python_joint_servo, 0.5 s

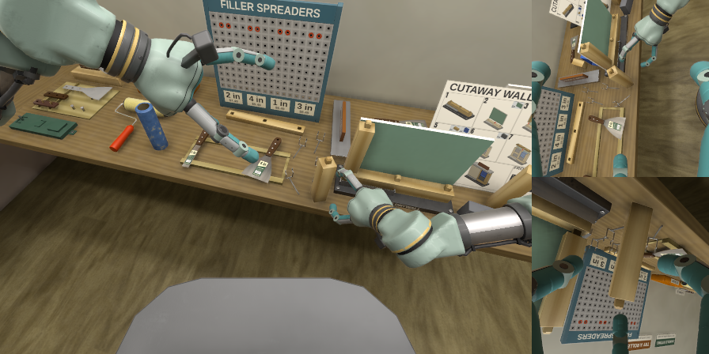R joints 76 54 -122 134 14 -81 51, 477 -206 151, 80 18 -57, -7 98 20, 84, tips 0 -50 146, 44 25 146, -44 25 146. L joints 78 40 -48 128 -113 90 -111, 423 38 440, 22 -71 -67, -97 -20 -10, 142, tips 0 82 147, 71 -41 147, -71 -41 147. Torso joints 460. Base. Head 0 52. Camera 101 -1 689, 62 0 -78, 0 -100 0
right.servo_j([1.320, 0.942, -2.126, 2.344, 0.239, -1.411, 0.881])
right.gripper.move(0.084)
right.move_thumb(0.000, -0.050, 0.146)
right.move_index(0.044, 0.025, 0.146)
right.move_middle(-0.044, 0.025, 0.146)
left.servo_j([1.367, 0.706, -0.842, 2.229, -1.980, 1.568, -1.940])
left.gripper.move(0.142)
left.move_thumb(0.000, 0.082, 0.147)
left.move_index(0.071, -0.041, 0.147)
left.move_middle(-0.071, -0.041, 0.147)
torso.move(0.460)
base.move(0.000, 0.000, 0.000)
head.move(0.000, 0.899)

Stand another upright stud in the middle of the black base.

right.servo_j([1.113, 0.880, -2.172, 2.283, -0.180, -1.615, 0.882])
right.gripper.move(0.085)
left.servo_j([1.366, 0.706, -0.843, 2.230, -1.981, 1.567, -1.940])
